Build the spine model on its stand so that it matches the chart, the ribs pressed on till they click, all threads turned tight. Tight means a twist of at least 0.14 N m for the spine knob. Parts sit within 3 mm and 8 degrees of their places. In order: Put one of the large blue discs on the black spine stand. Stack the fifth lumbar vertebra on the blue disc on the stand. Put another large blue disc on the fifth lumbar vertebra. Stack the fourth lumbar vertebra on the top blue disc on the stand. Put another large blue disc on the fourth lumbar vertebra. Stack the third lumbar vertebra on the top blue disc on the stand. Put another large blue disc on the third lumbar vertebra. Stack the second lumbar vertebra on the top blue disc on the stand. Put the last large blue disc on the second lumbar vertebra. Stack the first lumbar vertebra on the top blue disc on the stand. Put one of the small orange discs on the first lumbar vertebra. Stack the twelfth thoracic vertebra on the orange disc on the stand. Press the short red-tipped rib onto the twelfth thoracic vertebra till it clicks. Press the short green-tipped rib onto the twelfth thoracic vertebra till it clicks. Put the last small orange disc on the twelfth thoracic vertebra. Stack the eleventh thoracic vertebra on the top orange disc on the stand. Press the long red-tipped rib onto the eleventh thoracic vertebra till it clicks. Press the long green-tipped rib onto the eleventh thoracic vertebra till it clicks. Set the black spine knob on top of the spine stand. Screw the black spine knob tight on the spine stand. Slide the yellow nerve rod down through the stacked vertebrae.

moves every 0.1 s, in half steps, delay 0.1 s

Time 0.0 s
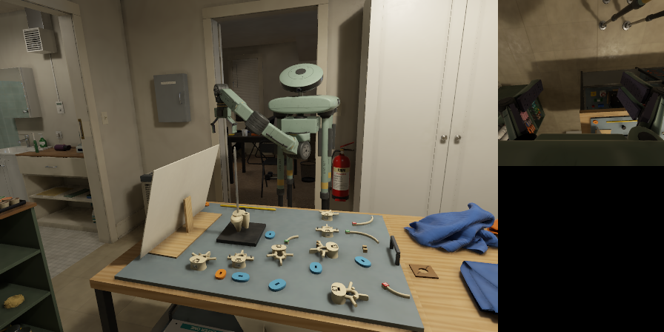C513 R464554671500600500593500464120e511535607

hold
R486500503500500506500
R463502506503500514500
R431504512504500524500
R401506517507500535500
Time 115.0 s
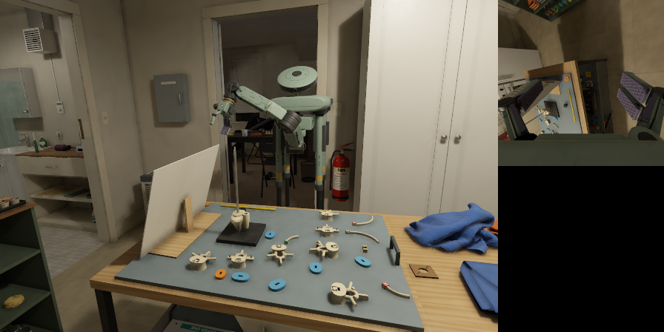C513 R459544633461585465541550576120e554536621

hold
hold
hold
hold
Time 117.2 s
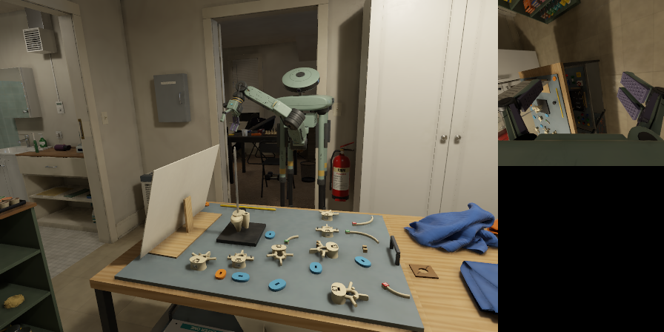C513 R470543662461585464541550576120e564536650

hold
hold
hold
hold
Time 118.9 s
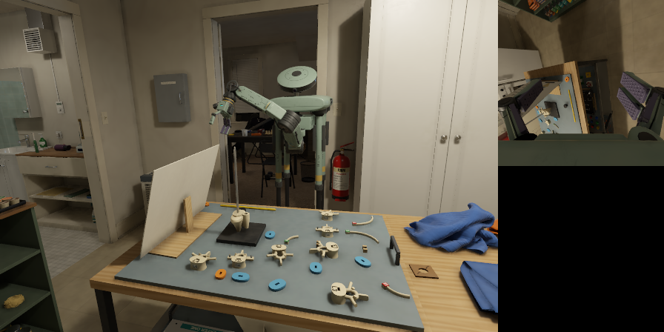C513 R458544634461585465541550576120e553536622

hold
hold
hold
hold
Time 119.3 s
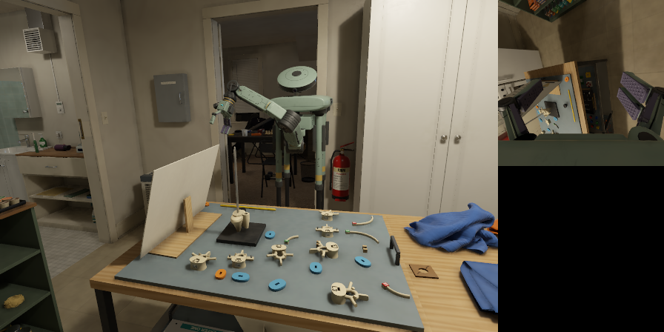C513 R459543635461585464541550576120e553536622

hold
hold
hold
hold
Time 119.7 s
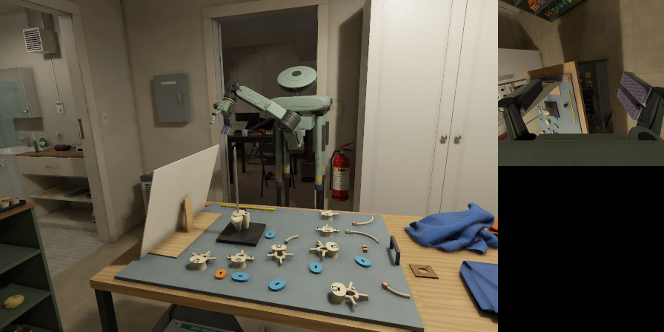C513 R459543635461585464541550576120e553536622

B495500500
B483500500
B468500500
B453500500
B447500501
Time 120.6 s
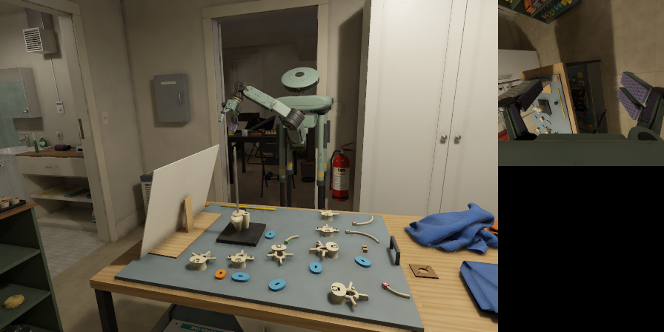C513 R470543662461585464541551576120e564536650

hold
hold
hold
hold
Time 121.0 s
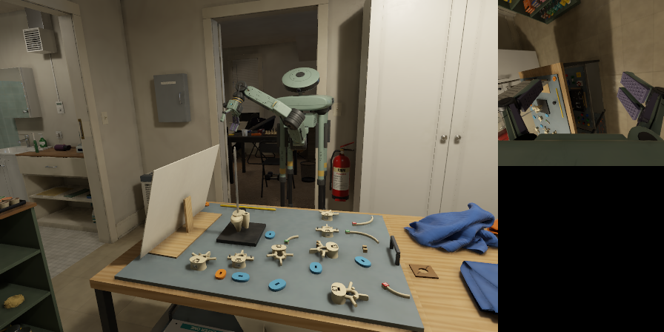C513 R470543663461585464541550576120e564536650

hold
hold
hold
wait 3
B505500500
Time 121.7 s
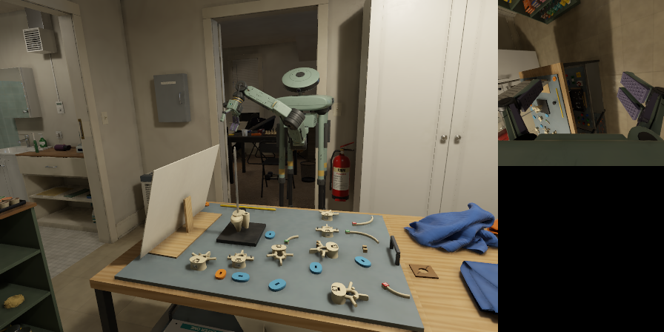C513 R470543663461585464541550576120e564536650

B517500500
B533500500
B546500500
B554500500
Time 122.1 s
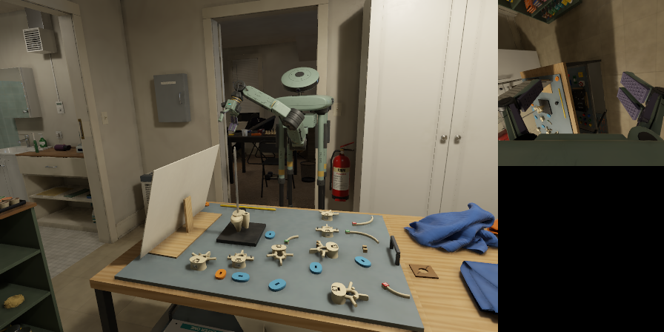C513 R467543655461585464541551576120e562536644

B552500500
B545501500
B530501501
hold
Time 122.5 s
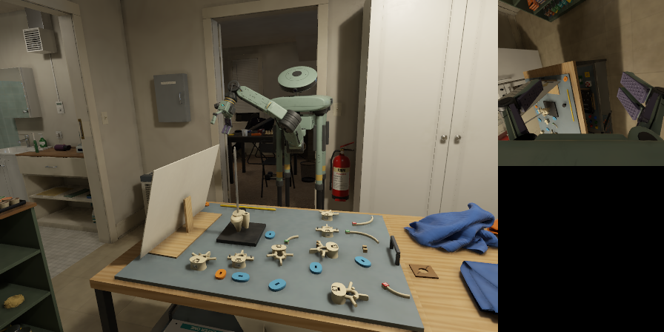C513 R459544634461585465541550576120e554536622

hold
hold
hold
hold
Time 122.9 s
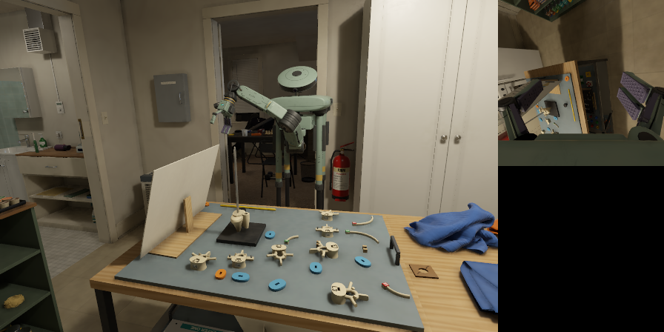C513 R460543635461585464541551576120e554536622

hold
hold
hold
hold
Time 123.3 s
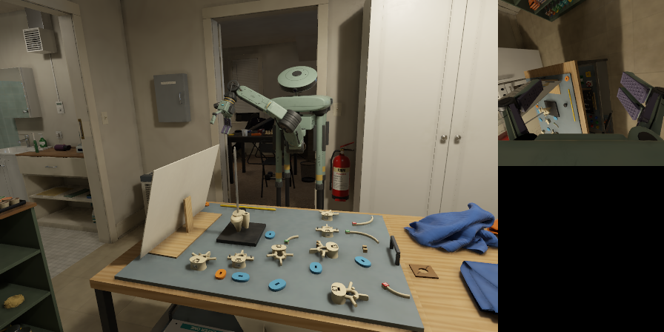C513 R460543634461585464541550576120e554536622

hold
hold
B495500500
B483500500
B467499500
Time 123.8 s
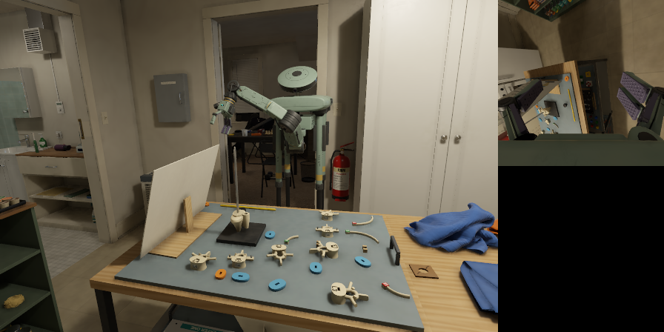C513 R460544635461585464541550576120e554536622

B453499500
B446499500
B448499500
B456499500
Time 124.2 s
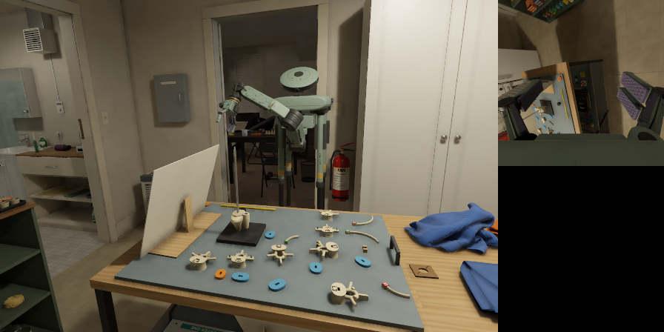C513 R467543656461585464541551576120e561536643

B473499499
hold
hold
hold
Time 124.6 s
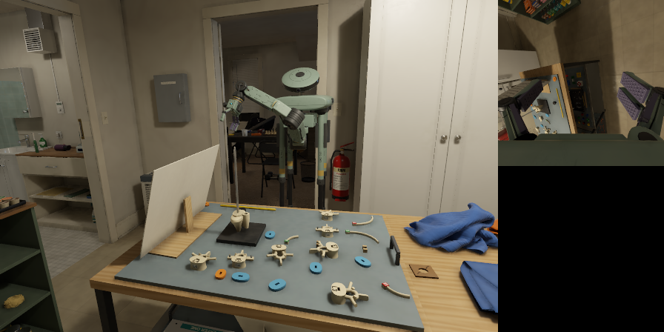C513 R469543663461585464541551576120e564536650

hold
hold
hold
hold
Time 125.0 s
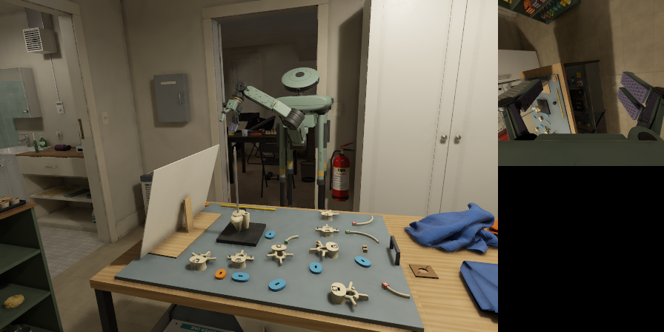C513 R469543662461585464541550576120e563536649

hold
hold
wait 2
B505500500
B517500500
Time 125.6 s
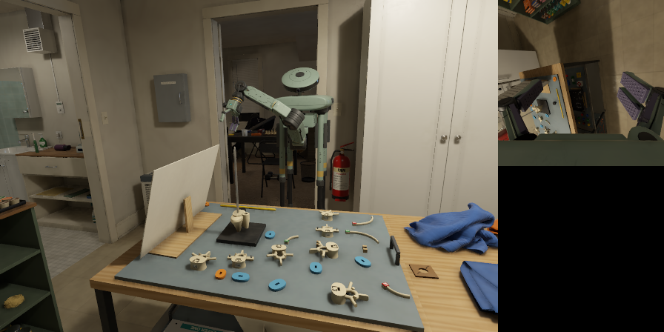C513 R469543662461585464541551576120e563536649

B533500500
B546500500
B554499500
B553499500
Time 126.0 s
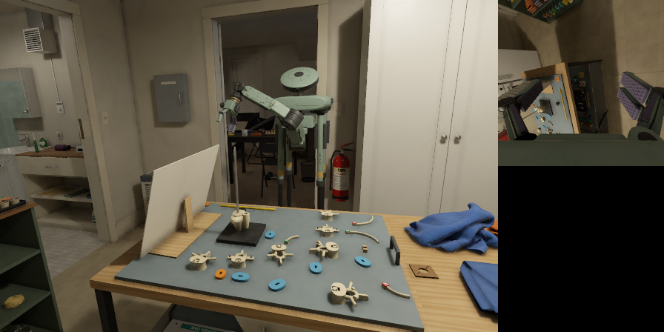C513 R464543649461585464541551576120e557536633

B543500500
B527500500
B511500500
hold
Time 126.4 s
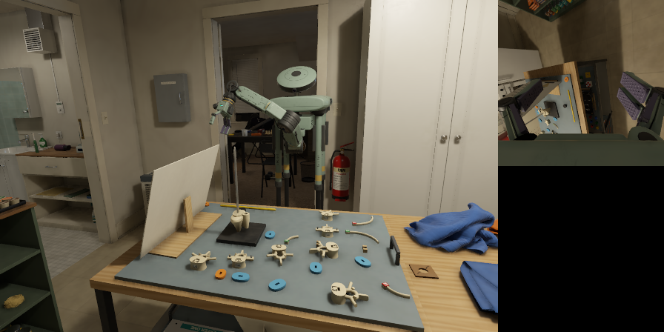C513 R458544634461585465541550576120e553536622

hold
hold
hold
hold
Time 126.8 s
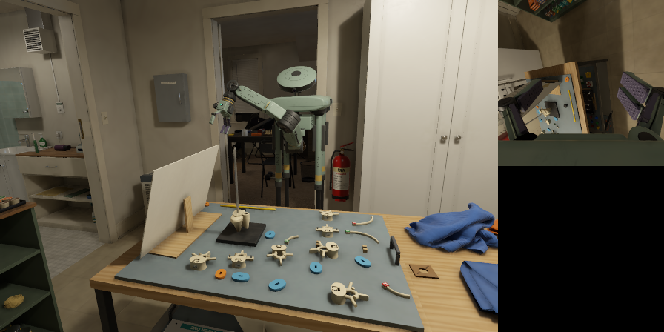C513 R458543635461585464541550576120e553536622

hold
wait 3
B499500500
B490500500
B476500500
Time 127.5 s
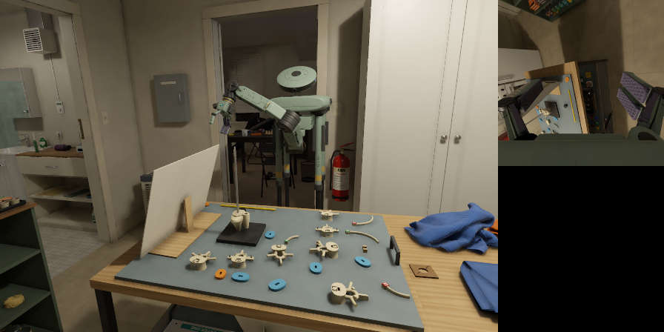C513 R459544635461585465541550576120e553536623

B460500500
B449500500
B445500500
B449500500
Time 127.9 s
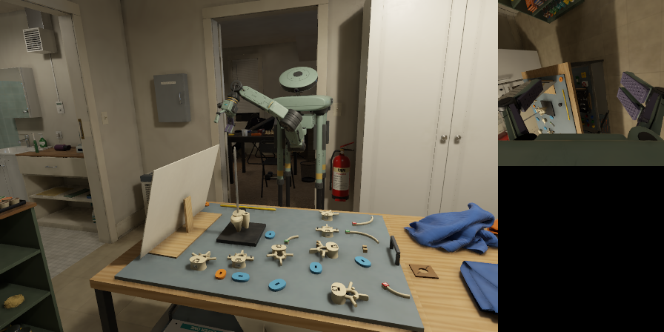C513 R465543653461585464541550576120e560536640

B462500500
B479500500
hold
hold
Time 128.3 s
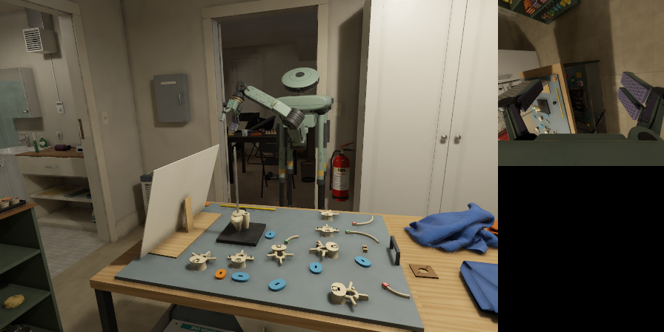C513 R470543664461585464541551576120e564536651

hold
hold
hold
hold
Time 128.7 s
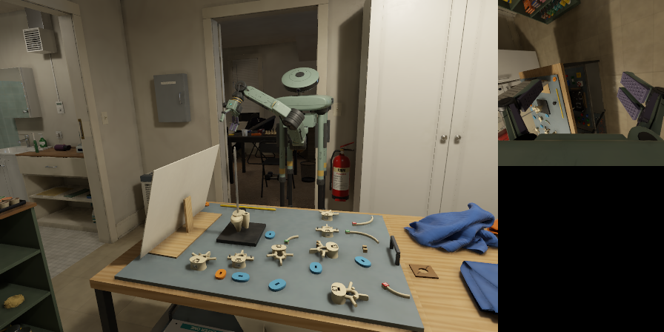C513 R469543663461585464541550576120e563536650

hold
hold
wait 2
B502500500
B510500500
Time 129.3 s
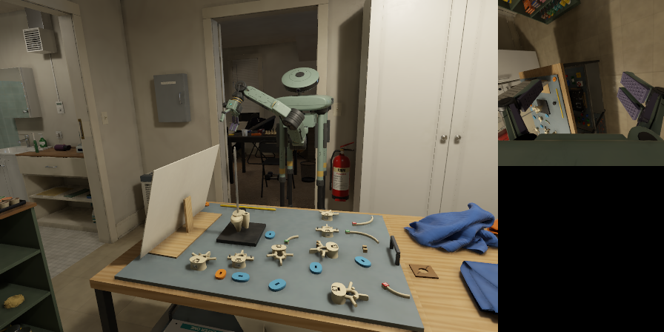C513 R469543663461585464541551576120e563536650

B525500500
B540500500
B552500500
B555499500
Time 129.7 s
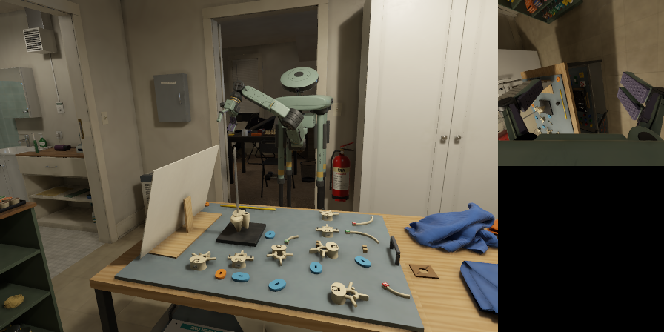C513 R464543650461585464541551576120e558536637

B549499500
B536500500
B518500500
hold
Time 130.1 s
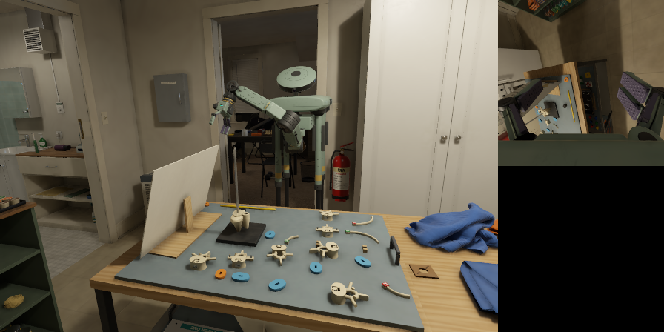C513 R458544634461585465541550576120e552536622

hold
hold
hold
hold
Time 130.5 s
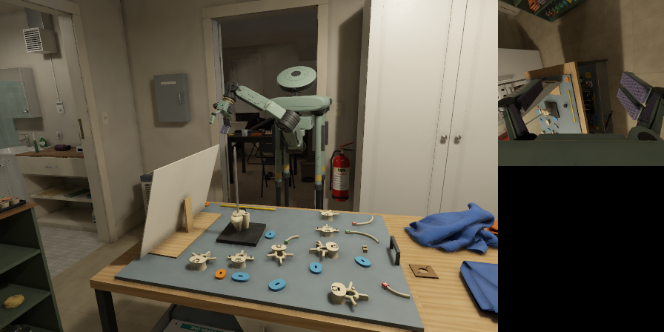C513 R458543635461585464541550576120e552536622

hold
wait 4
B495500500
B484500500
B467500500
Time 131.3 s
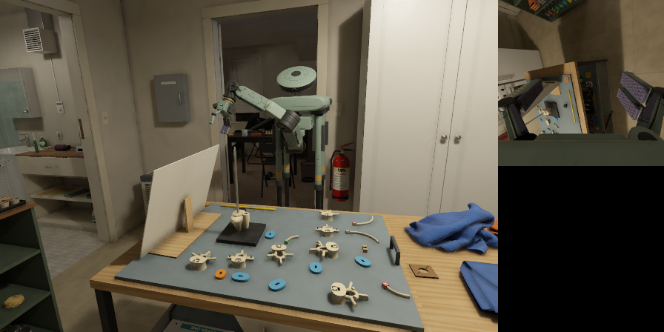C513 R459544636461585465541550576120e553536625

B454500500
B447500500
B448500500
B457500500
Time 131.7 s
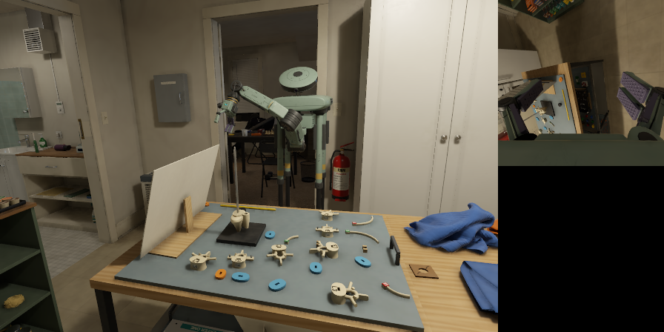C513 R465543654461585464541550576120e560536643

B472500500
hold
hold
hold
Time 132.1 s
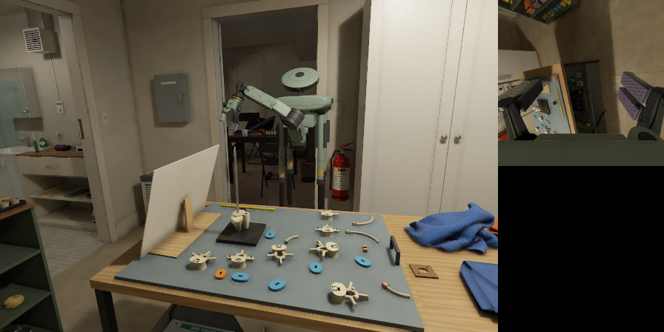C513 R469543664461585464541551576120e563536651

hold
hold
hold
hold
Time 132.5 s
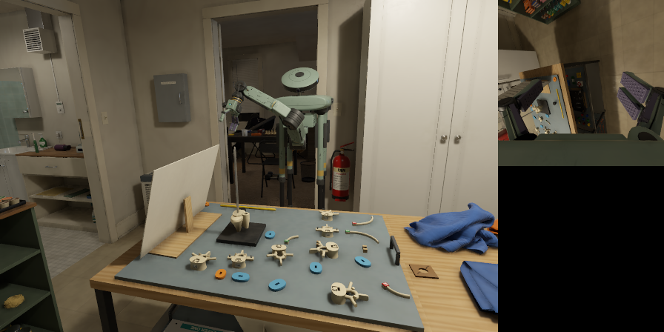C513 R469543663461585464541551576120e563536650

hold
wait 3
B505500500
B517500500
B533500500
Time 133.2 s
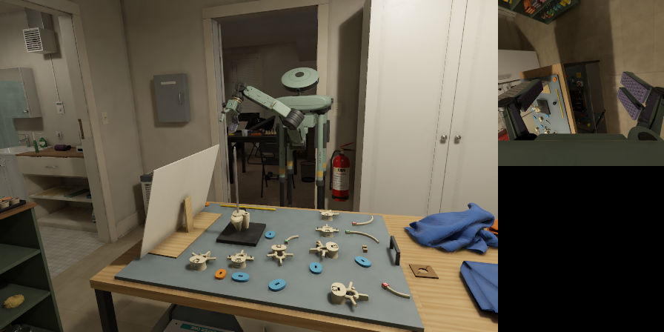C513 R469543662461585464541551576120e563536649

B547500500
B554499500
B553499500
B544500501
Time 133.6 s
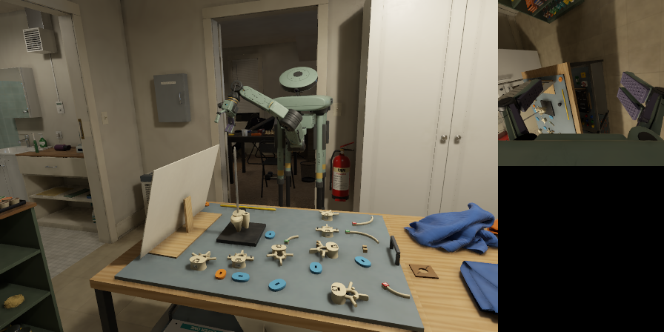C513 R462543644461585464541550576120e555536629

B528500501
hold
hold
hold
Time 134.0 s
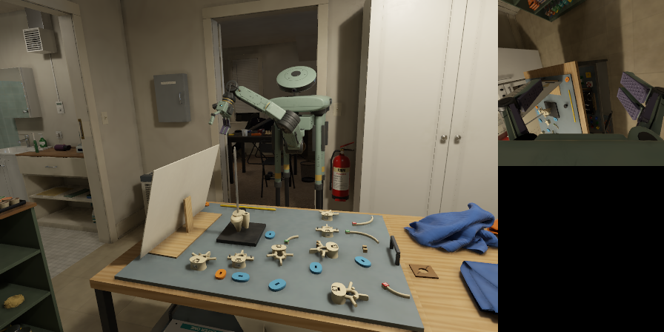C513 R458543634461585465541550576120e552536622

hold
hold
hold
hold
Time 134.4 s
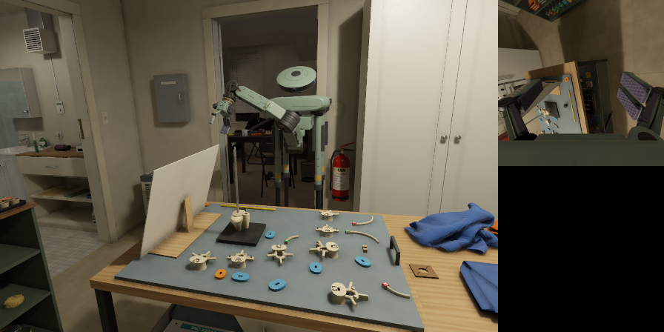C513 R458543635461585464541550576120e552536622

hold
hold
hold
hold
B495500500
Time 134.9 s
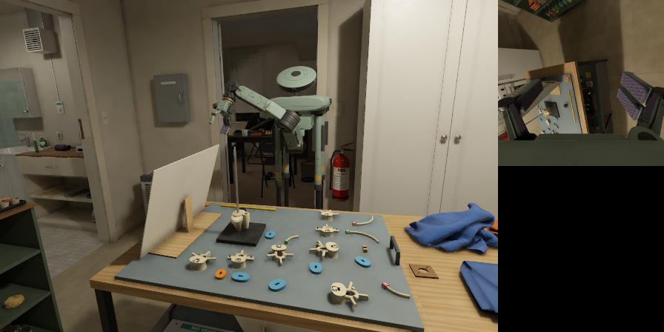C513 R458543635461585464541550576120e552536622

B483500500
B467500500
B453500500
B446500500
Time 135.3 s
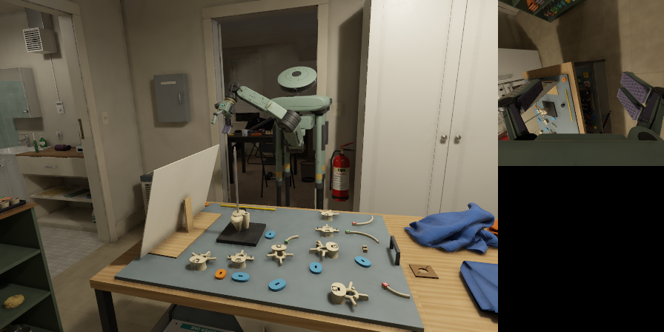C513 R462543645461585464541550576120e556536633

B447499500
B457499500
B472500500
hold
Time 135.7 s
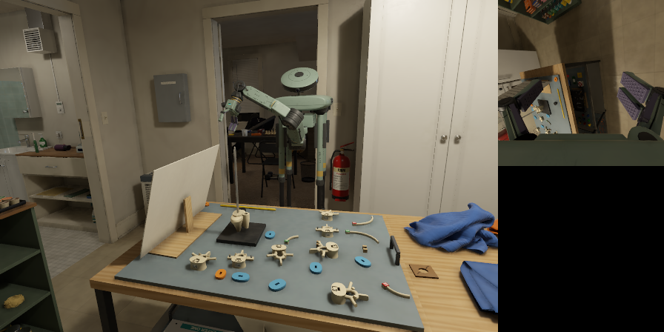C513 R468543663461585464541551576120e562536648

hold
hold
hold
hold
